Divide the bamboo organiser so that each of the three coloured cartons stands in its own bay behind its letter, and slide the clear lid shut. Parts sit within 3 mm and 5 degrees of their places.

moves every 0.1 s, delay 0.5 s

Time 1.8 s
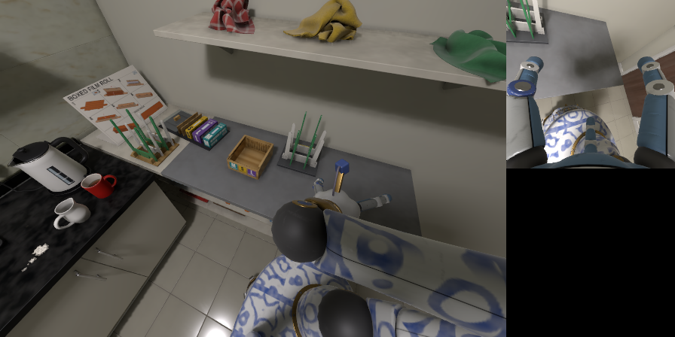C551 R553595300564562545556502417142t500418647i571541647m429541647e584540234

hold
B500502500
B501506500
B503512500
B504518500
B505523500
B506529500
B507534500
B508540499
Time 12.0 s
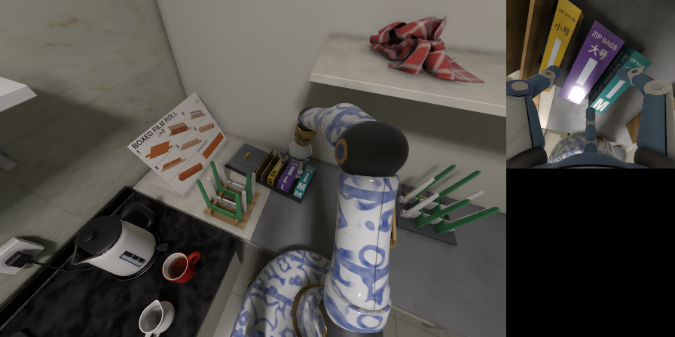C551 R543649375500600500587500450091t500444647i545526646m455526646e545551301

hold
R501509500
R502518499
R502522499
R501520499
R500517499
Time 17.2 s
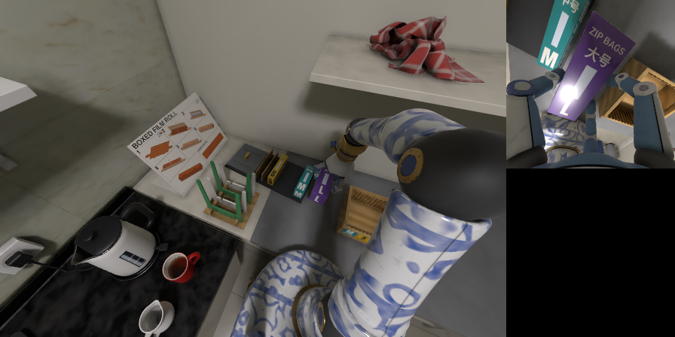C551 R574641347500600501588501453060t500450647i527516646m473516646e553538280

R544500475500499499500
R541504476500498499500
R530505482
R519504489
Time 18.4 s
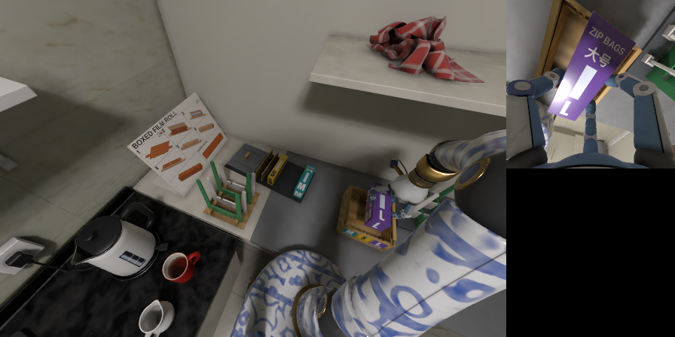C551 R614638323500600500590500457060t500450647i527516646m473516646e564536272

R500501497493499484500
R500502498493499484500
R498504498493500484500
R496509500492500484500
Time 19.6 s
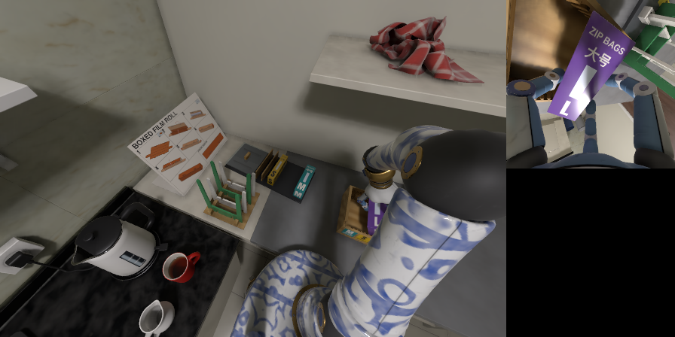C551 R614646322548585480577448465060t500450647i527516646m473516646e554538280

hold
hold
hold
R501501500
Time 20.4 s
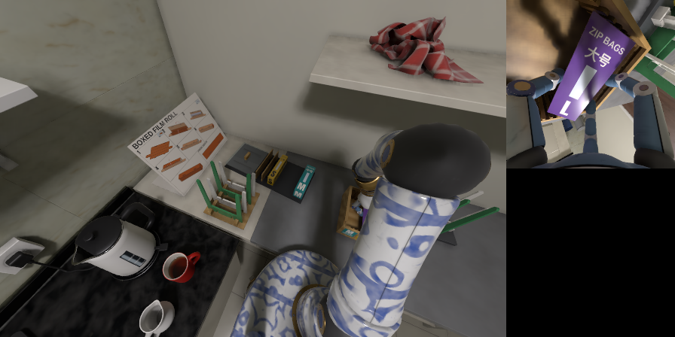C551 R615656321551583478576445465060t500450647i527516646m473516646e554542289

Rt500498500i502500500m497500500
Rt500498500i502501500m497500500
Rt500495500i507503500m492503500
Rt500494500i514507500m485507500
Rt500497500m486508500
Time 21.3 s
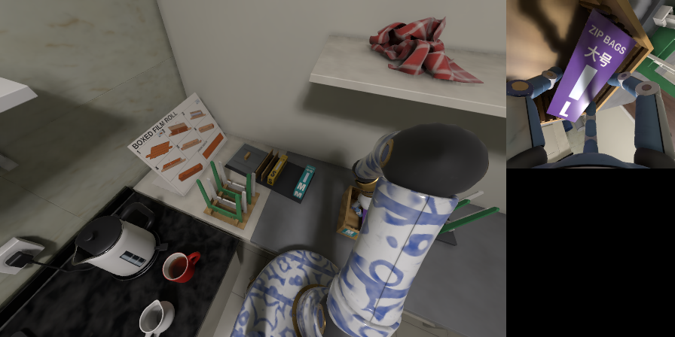C551 R615657321551583478576445465071t500444647i532519646m468519646e555543290

R500490500t500505500
R500490500t500504500
R500494500
R500497500499500500500
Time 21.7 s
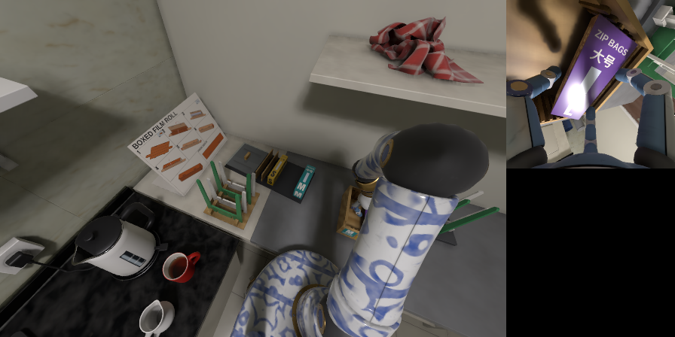C551 R615656321551583478576445465088t500444647i543525646m457525646e555543289

hold
hold
R501492500503500506500
R502483499506500512500t500503500i497499500m502498500
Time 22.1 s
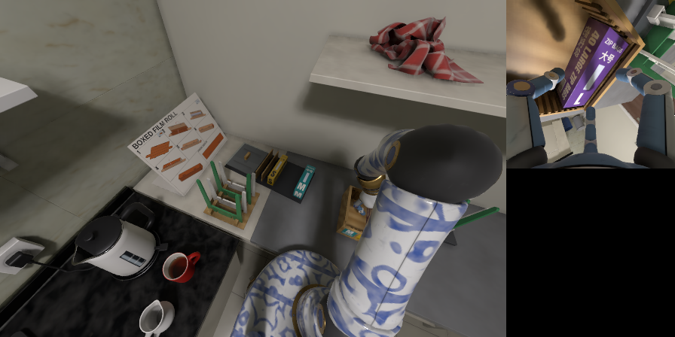C551 R615653321551584479576445465084t500449647i543525646m457525646e554541287

R503481498507500516500t500505500i496498500m504497500
R502484499507500517500t500505500i496497500
R502488500507500518500t500505500i496497500m505498500
R502489499508500517500t500505500i496497500m504498500
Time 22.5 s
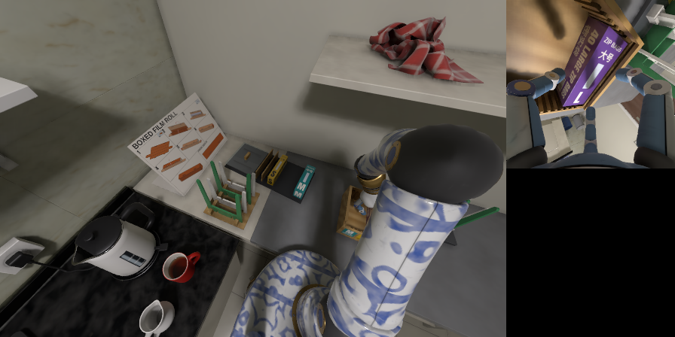C551 R615652321550584478576445465084t500450647i543525646m457525646e554541287

R501490500509500516500t500502500i497499500
R497489503511500515500t500506499i493496499m507496499
R489487509514500508500t500501500i499500500m501499500
R481486513515500499500t500505499i495497499m505497499
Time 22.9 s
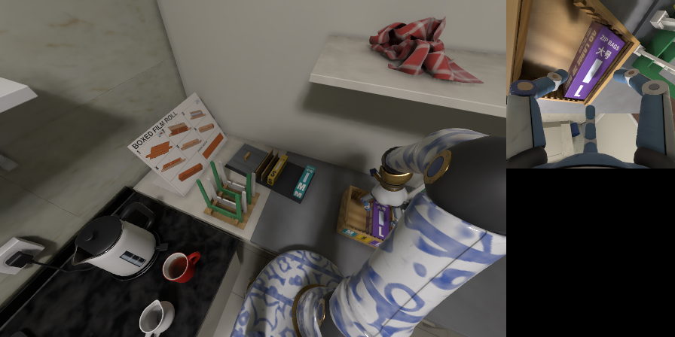C551 R615645321529595487586468461076t500454647i540523646m460523646e559537277

R476487516516501493500t500499501i501501501m499501501
R475489517517501492500i501501501
R476490517517501492500
R475491517517501492500t500499500
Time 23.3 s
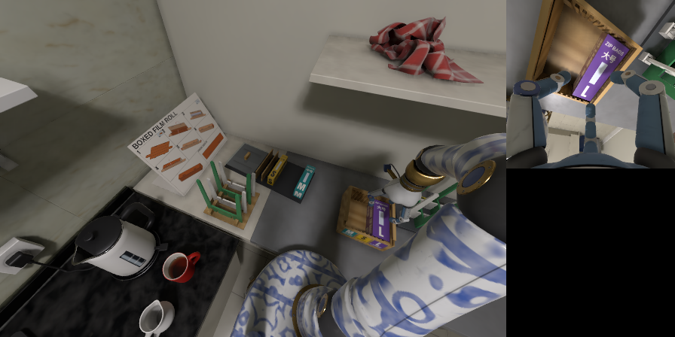C551 R613641323507600501591494459064t500460646i535520646m465520646e563536271

R473493519518500494500m499500500
R471495521517500496500
R466499526513500500500
R461503531508500504500
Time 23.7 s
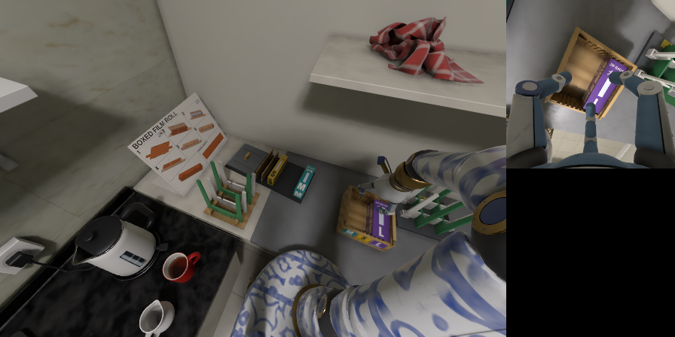C551 R604636330516596525590496456064t500459647i535520647m465520647e555532260

R462508532500500508500
R465512530493500510500
R470514527487500510500
R474515523484500509500
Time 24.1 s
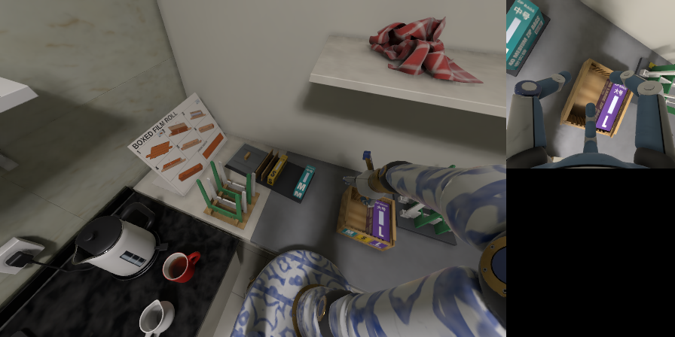C551 R592633339524585546589500455066t500459647i535520647m465520647e548530252

R477516521483500508500
R477517521483501507500
R477518521482501506500
R478518520483501505500t500498500i502501500m498501500
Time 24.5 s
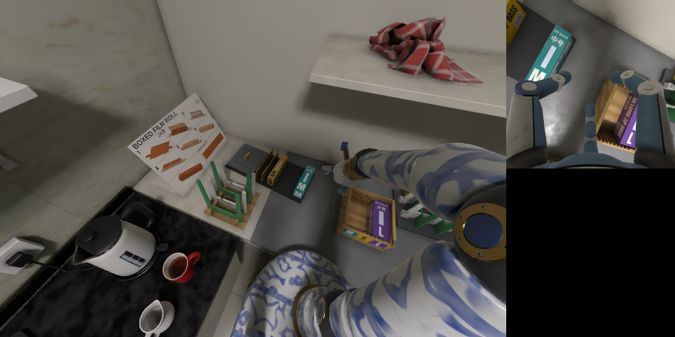C551 R577637351515589543588508454066t500459647i535520647m464520647e550531260

R483516516486501504500
R487511511490501503500i502501500
R493506506495500501500m499501500
hold
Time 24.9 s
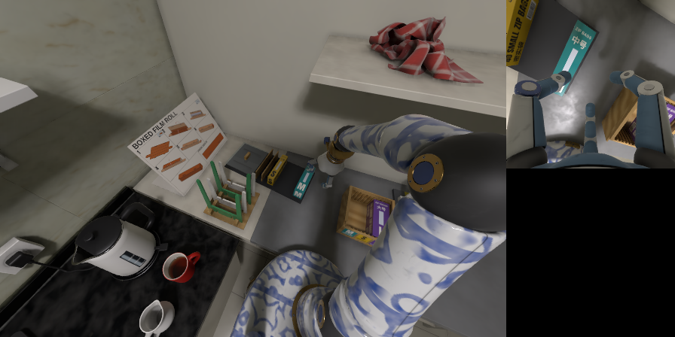C551 R566644360505598519587505451066t500459647i535520647m464520647e554536277

hold
hold
hold
R500509501
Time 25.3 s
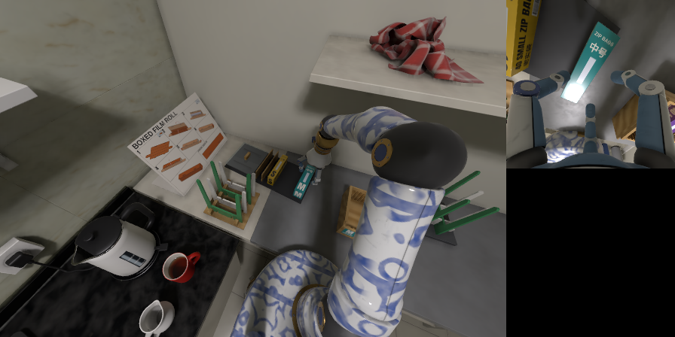C551 R559650365500600500586500450069t500457647i537521647m463521647e555545294

R500517501500501500500
R501521501
R501519500
R500516500
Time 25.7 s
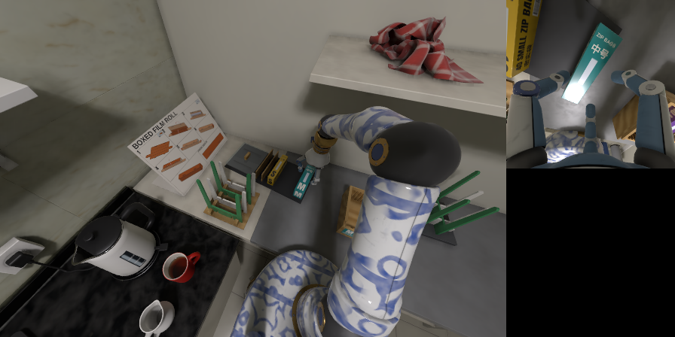C551 R559650365500600500587500450070t500457647i537522647m463521647e554546295

R499512500
R500507500
R500502500
hold
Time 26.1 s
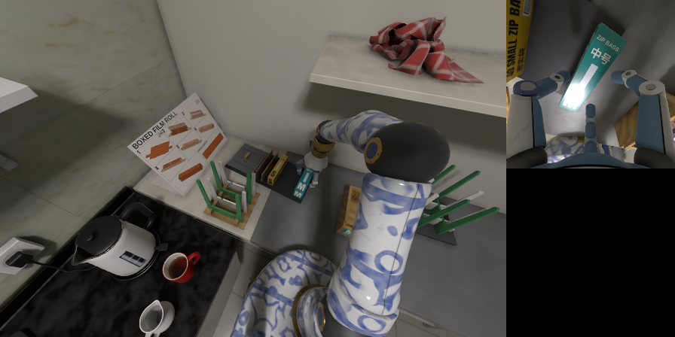C551 R559657366500600499586500449070t500457647i537522647m463522647e555548298

Rt500503500i498498500m503499500
Rt500505500i496497500m505497500
Rt500505500
Rt500506500i495498500m505497500
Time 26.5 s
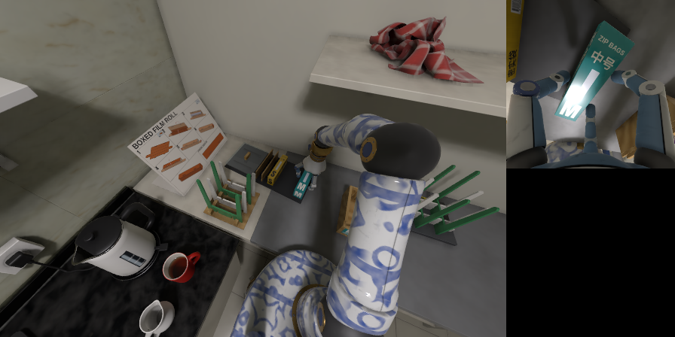C551 R559661366500600500586500449070t500457647i537522647m463522647e555550300

Rt500506500i495498500m505497500
Rt500501500i495497500m505497500
Ri500499500m501499500
Rt500505499i497497499m504497499
Rt500510497i493495497m507495497
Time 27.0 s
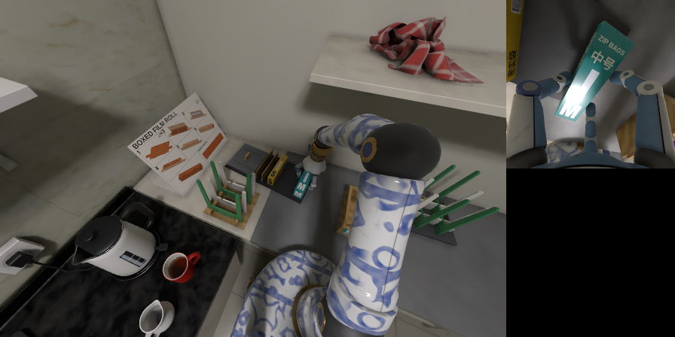C551 R559661366500600500586500449062t500461647i534519647m466520647e555550300

Rt500513496i489493496m510493496
Ri491493497
Ri493492498m507492498
Ri496492498m505492498
Ri496492498m504491498
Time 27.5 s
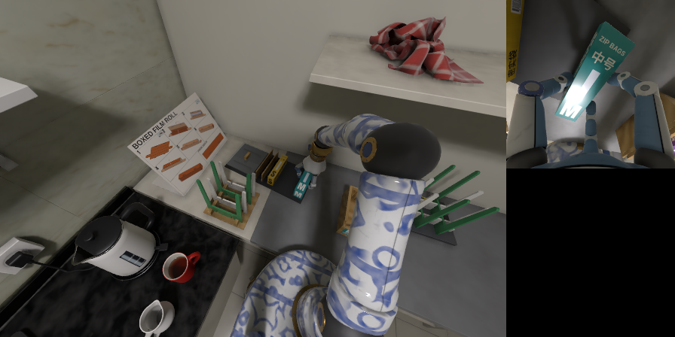C551 R559661366500600500586500449056t500463647i531518647m470518647e555550300

hold
hold
R500487500t500511497i497491498m503491498
R500473500
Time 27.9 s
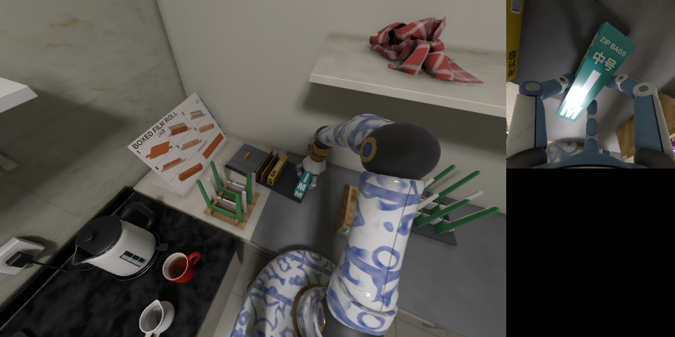C551 R559661366500600500586500449048t500465646i525518645m475518645e555550300

R500462500
R502460498
R511471489i498492498m502492498
R521486478500499500500
R531495468500498500500
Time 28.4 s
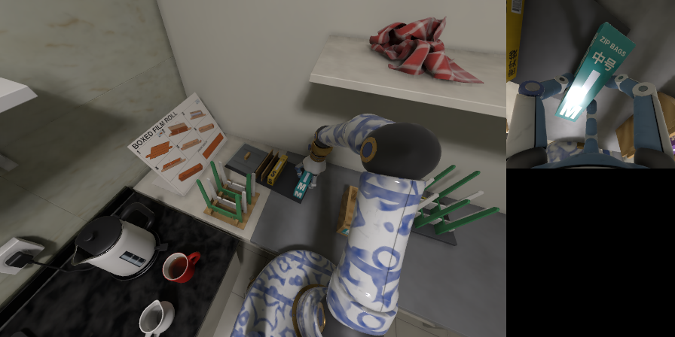C551 R559660365500600500586500449048t500464646i525517645m475517646e555550299

R537496463499498500500i499492499m501491499
R540493460499497500500
R541490461500497500500
R540486463500497500500
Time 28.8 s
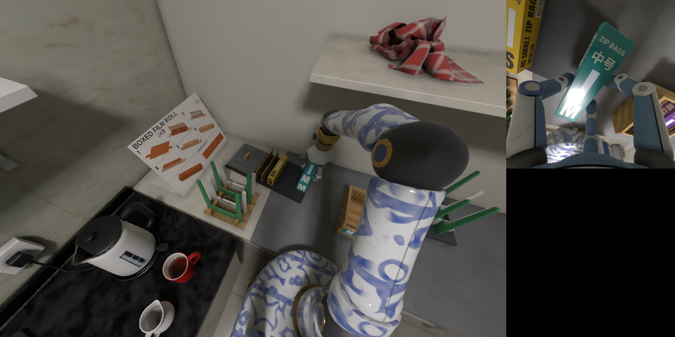C551 R561645364500600500586500449049t500464647i526516645m474516646e554544292

R541485465499497500500
R542490466499498500500
R539496469499498500500
R529501476
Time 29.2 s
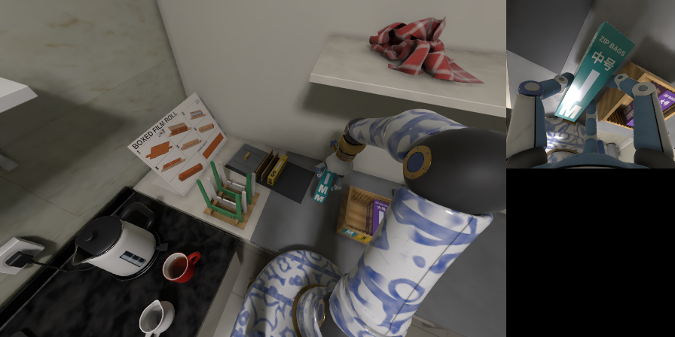C551 R575643349500600500588500452049t500464647i526516645m474516646e557539281

R519504485
R509503493
R503501498
hold
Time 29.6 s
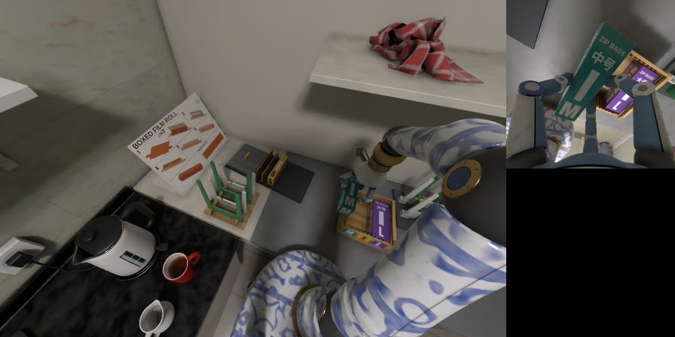C551 R593638335500600501590501456049t500463647i526516646m474516646e560535271

hold
R503503499503499506500
R506507497506498511500
R509510496508499514500e522506498
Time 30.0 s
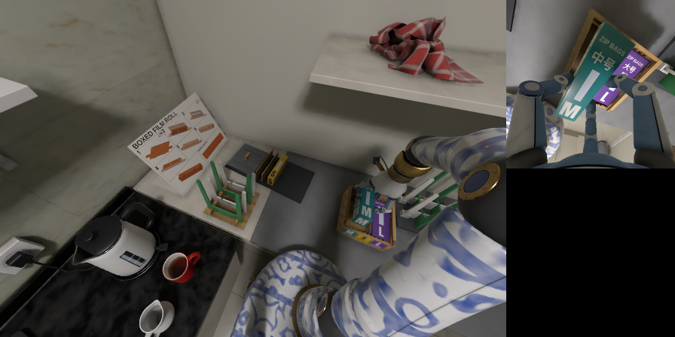C551 R602639327499600500590501457049t500463647i526516646m474516646e562535269

R507511496508499515500
R506516497508499515500
R505522498507500513500
R503526499505500510500
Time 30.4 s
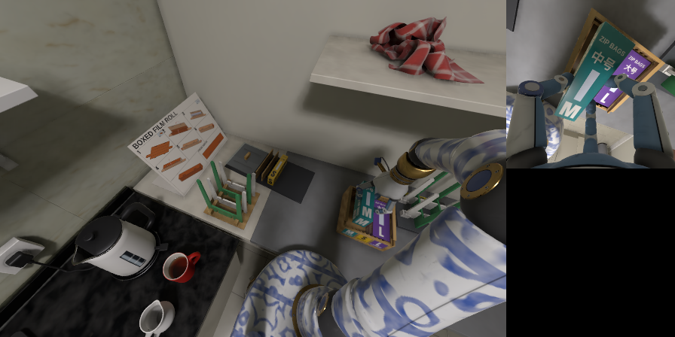C551 R603640327494600503591506458049t500463647i526516646m474516646e563535270

R500527500503500506500
R498524500
R498519500
R498514500
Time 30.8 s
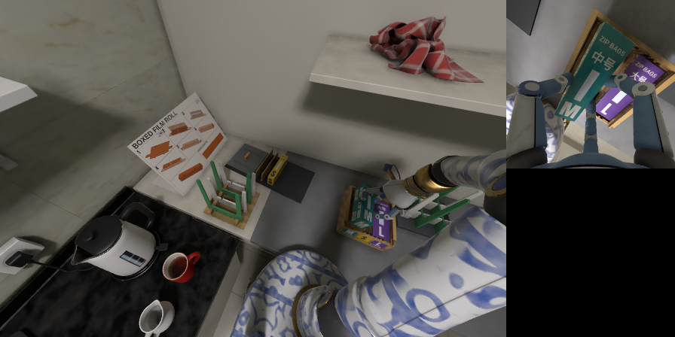C551 R605645326473595513587530462049t500463647i526516646m474516646e573538270

R499510500
R499505500
hold
R500499500
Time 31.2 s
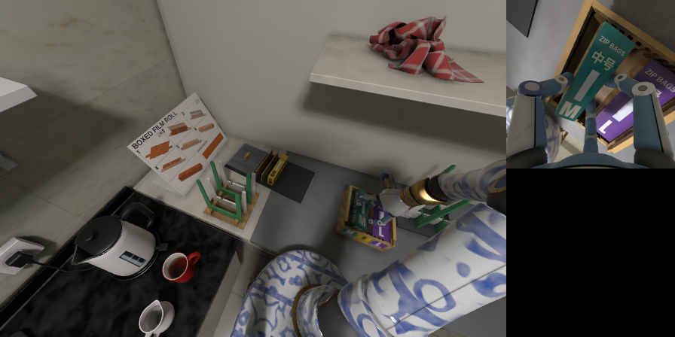C551 R605656326466592517585538463049t500463647i526516646m474516646e582543273

hold
hold
R500501500
R500502501501500501500t500509498i499496499m502495499
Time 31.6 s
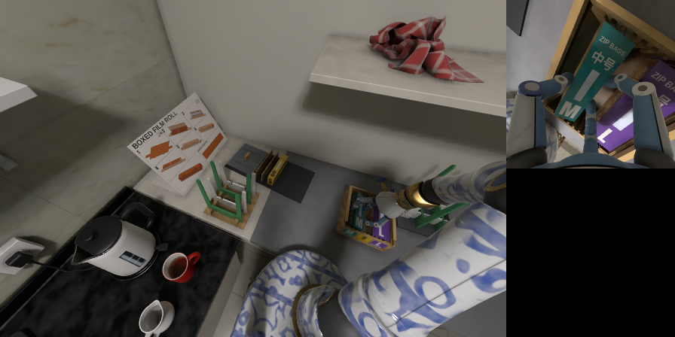C551 R604660327466593517585538463049t500463647i526516646m474516646e583545275

R500502501t500503500i500498500m501498500
Rt500499500i501500500m499500500
Rt500499500i502501500m498501500
Rt500499499
Rt500499499i503501500m497501500
Rt500496499i506503500m494503500
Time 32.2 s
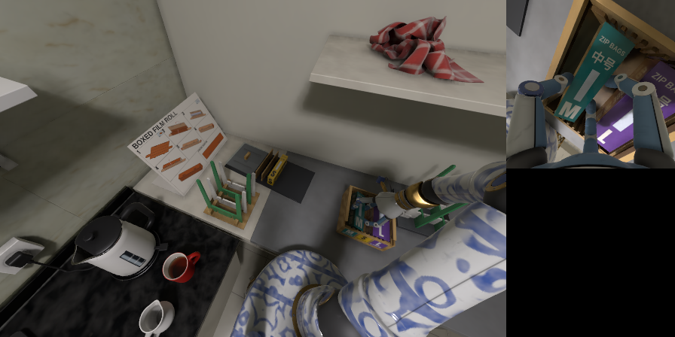C551 R604660327466592517585538463049t500463647i526516646m474516646e584545275

Rt500496500i507503501m493504501
hold
Rt500500501i504501501m496502501
R500499500t500501500m496502500
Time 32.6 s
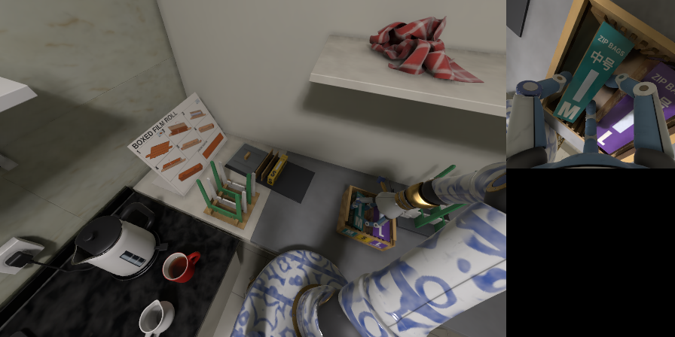C551 R604660327465592518584539463053t500460647i527517646m473517646e584545275

R500496500t500501500
R500492500m497502500
R500490500m499501500
R500490500m501500500
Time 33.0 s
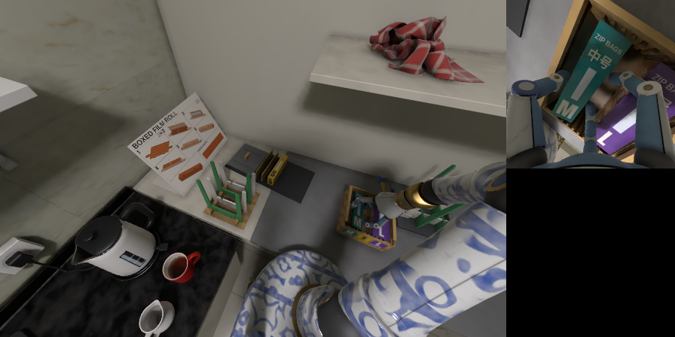C551 R604660327465592518584539463065t500456646i533520646m467519647e584545275

R500494500t500501500
Rt500502500
hold
hold
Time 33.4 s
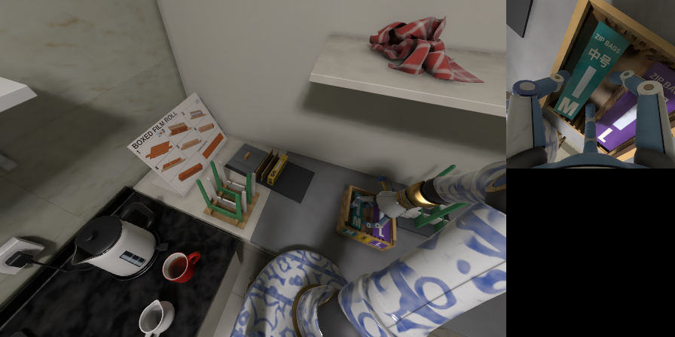C551 R604658327466592518584539463068t500457647i535520647m463521647e583545275

R499489500497500495500t500501500
R499478501495500490500t500503500i497498500m503498500
R498473501493500486500t500508500i492496500m507496500
R498474501492500484500t500512500i489494500m511494500
R495475504492500482500t500512500i489494500m511494500
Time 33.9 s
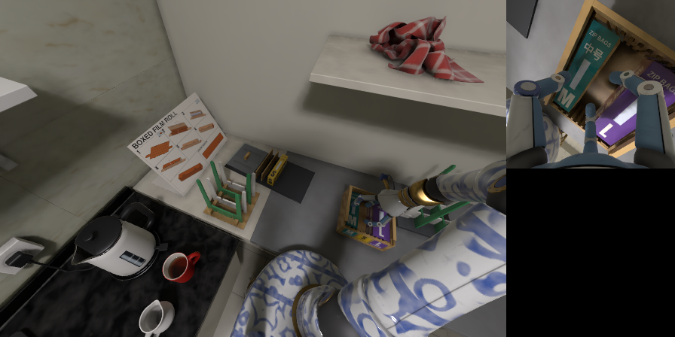C551 R604656327465592518584539463066t500458647i535520647m464521647e582544274

R490476507495501482500t500512500i489493500m511494500
R479479514503502485500t500512500i489493500m511493500
R470483521511501489500t500504499i498498499m503498499
R465486524516501492500t500505498i494496497m507496497
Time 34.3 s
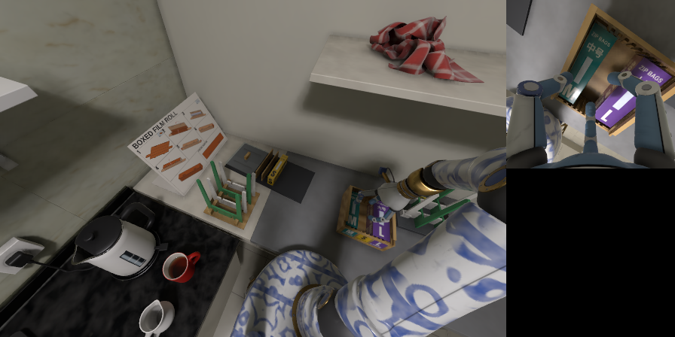C551 R604648327480597511589522460056t500464647i530518647m468519647e574539272

R464489525518501494500t500502500i497499500m503499500
R464490524519501495500t500503501m503498501
R464491524519500497500t500503501i498499501m502499501
R463493525519500499500t500502499i497498499m502498499
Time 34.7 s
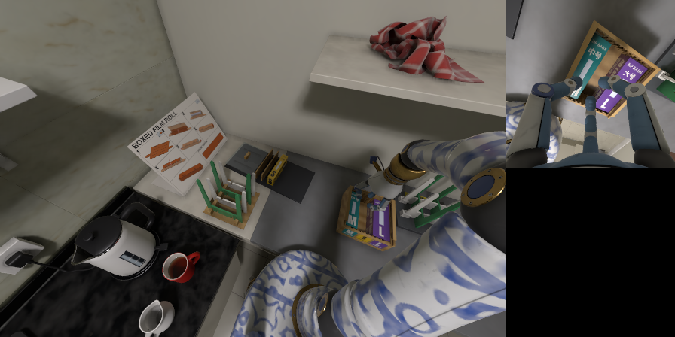C551 R599639331504599510591501458027t500479647i518510647m481511647e560534268

R462495527518500501500t500506497i492495496m507496496
R459497530513500503500t500501500i500500501m501499500
R457500532508499505500i502501501
R456504533504499507500
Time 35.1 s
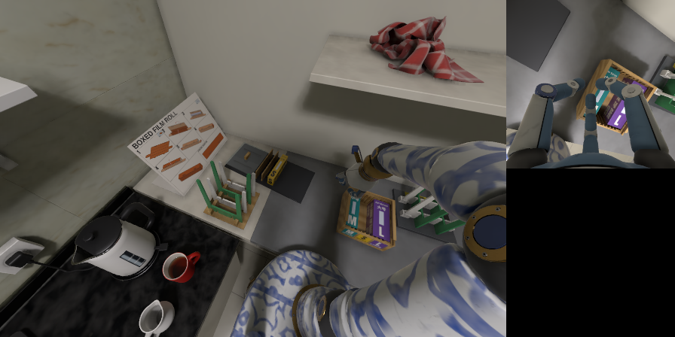C551 R584634342513593535590503457020t500482647i515509647m484509647e551531258

R456507533500499508500m499501501
R458509533493500508500
R460511532487500507500
R462513531484500505500
